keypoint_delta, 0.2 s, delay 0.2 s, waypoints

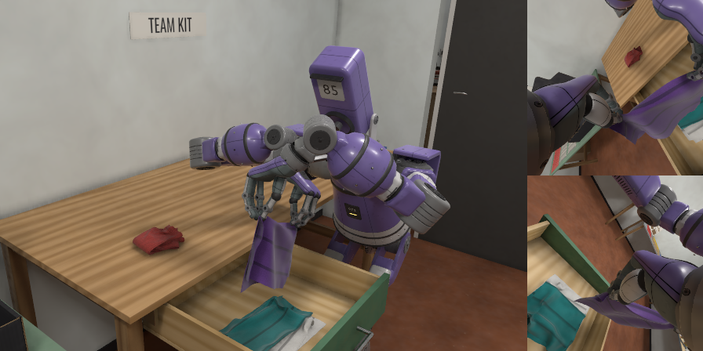R 102 515 1054, -23 92 -32, 81 0 -58, 0, tips 12 38 124, 21 44 124, 8 51 127, -13 47 122. L 4 432 920, -20 93 -29, 81 -1 -58, 0, tips 16 -40 124, 22 -51 126, 5 -47 126, -13 -47 122. Base. Camera 1491, 1 35 94, 100 -3 0

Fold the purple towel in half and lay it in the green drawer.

R494540488471471462471472462t507534483i497483490m496487493r500500500 L510497509472477464472476464t503467483i496520490m500509494r500500500 B500500500
